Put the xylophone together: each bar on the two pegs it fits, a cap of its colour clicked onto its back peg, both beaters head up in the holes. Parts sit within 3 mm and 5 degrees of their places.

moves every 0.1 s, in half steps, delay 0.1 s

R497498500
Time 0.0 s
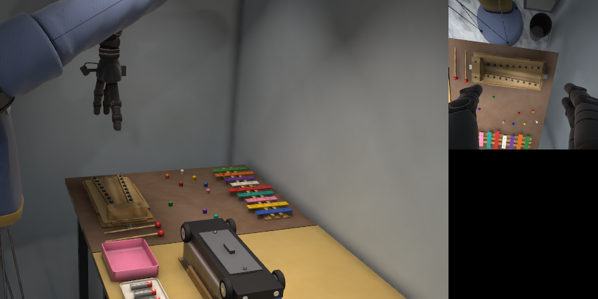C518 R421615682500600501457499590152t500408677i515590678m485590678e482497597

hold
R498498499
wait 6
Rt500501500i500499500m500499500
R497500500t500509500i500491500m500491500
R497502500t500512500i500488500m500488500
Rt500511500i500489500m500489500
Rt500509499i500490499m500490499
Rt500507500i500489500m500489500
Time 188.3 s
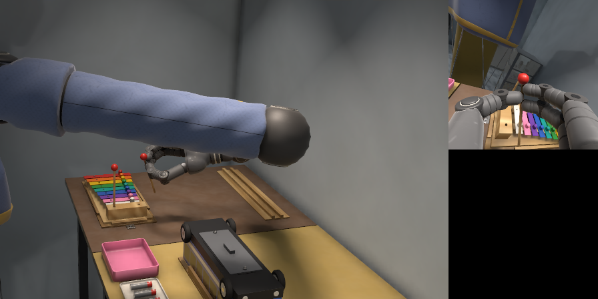C518 R455635632402519497490462592000t500488658i515508660m485508660e531577525

R485492505449506523500
R486494504463502519500
R488496503471502513500
R492496502484500507500
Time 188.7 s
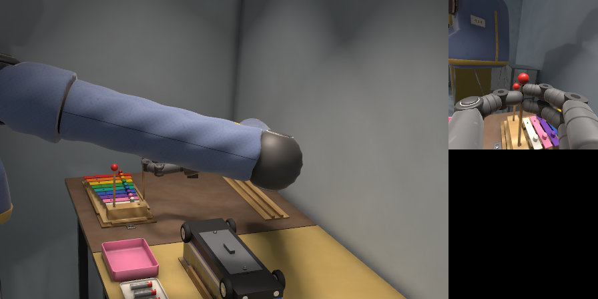C518 R453634633400503497497495600000t500488658i515508660m485508660e529590525

hold
hold
hold
hold
R496498500
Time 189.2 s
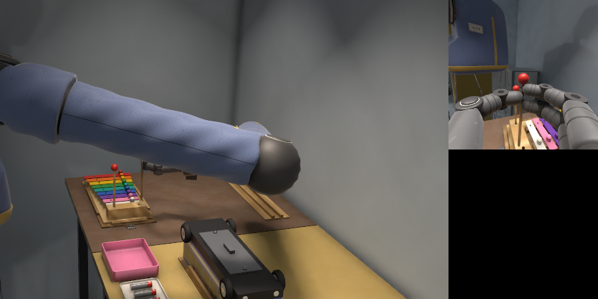C518 R453633634400500497497499600000t500488658i515508660m485508660e528593526

R493500499
hold
hold
hold
R495504509
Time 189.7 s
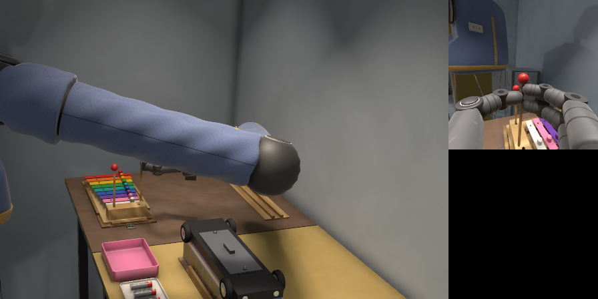C518 R453634633400500497497499600000t500488658i515508660m485508660e528593526

R492512517
R490516516
R488514508
R488512503
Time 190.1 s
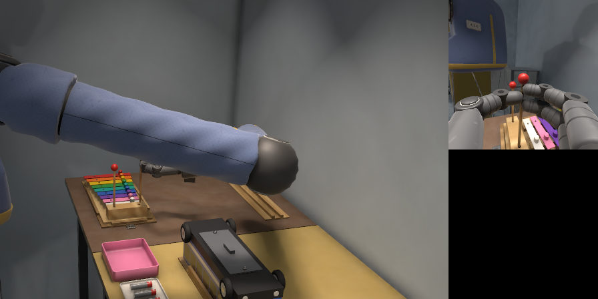C518 R452637636400500497497499600000t500488658i515508660m485508660e527594529

R489510501
R493512499
R497514499
hold
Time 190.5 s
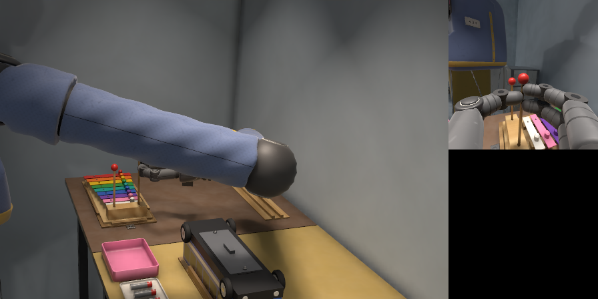C518 R450640636400500497497499600000t500488658i515508660m485508660e527596530

hold
R497498499
hold
R496500500
R497510497501500502500e499494507
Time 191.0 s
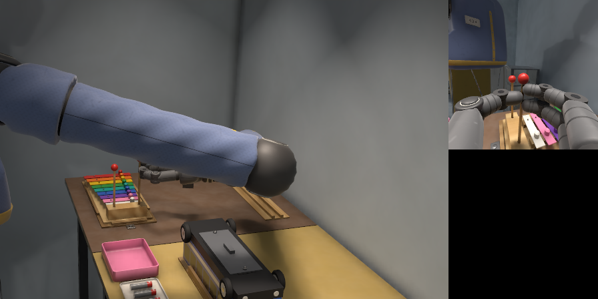C518 R451641636400500497497499600000t500488658i515508660m485508660e527596530

R498522496503500503500e500492509
R500524496505502502500e502496510
R498522496t500505497i500497499m500497499
R497512497503500501500t500502499i500499500m500499500
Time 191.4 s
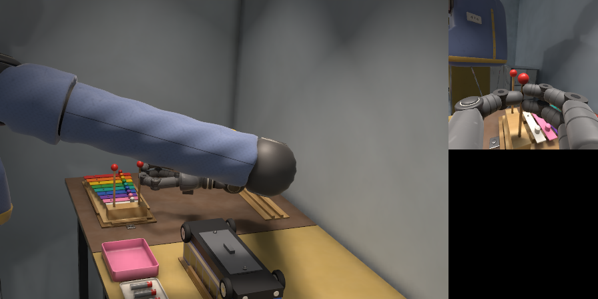C518 R451645636400499498498497600000t500488658i515508660m485508660e527596531

Rt500499500i500501500m500501500
Rt500498500i500502500m500502500
Rt500496500i500504500m500504500
Rt500493500i500508500m500508500
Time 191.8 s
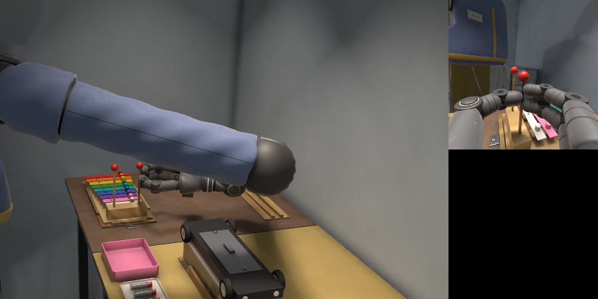C518 R451647635400498497497496600000t500486658i515510660m485509660e527596532

Rt500491500i500511500m500511500
hold
R497498499i500506500m500506500
hold
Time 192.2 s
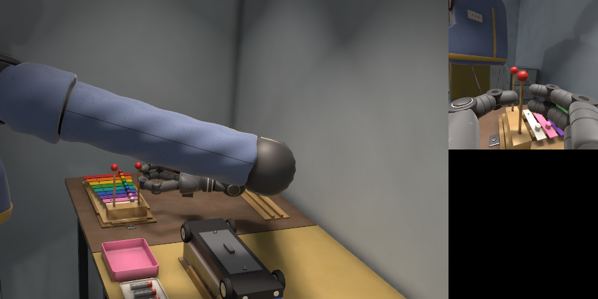C518 R451647635400498497497496600019t500478659i515520660m485520660e527596532

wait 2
R498496501
R511496499
R527496501
R549488502
